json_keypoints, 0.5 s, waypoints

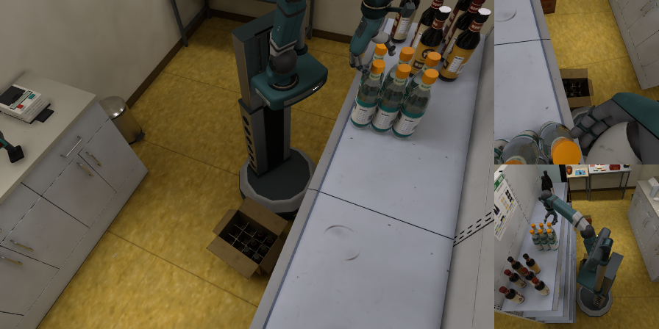R 484 9 1512, 29 54 -79, -32 -72 -61, 54, tips 15 12 125, 21 82 126, 4 81 126. Base. Camera 900 -599 2104, -49 21 -85, 53 84 -10
{"arm": {"points": [449.0, -55.8, 1606.9, 495.6, 36.1, 1535.1, 472.2, -17.5, 1489.6], "thumb": [15.2, 12.0, 124.6], "index": [21.3, 81.6, 125.5], "middle": [3.7, 80.7, 125.5]}, "base": [0.0, 0.0, 0.000]}

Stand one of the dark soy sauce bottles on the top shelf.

{"arm": {"points": [457.9, -121.3, 1638.6, 475.7, -21.4, 1564.6, 475.0, -81.2, 1520.8], "thumb": [15.1, 11.5, 124.6], "index": [21.2, 81.8, 125.5], "middle": [3.7, 80.5, 125.5]}}
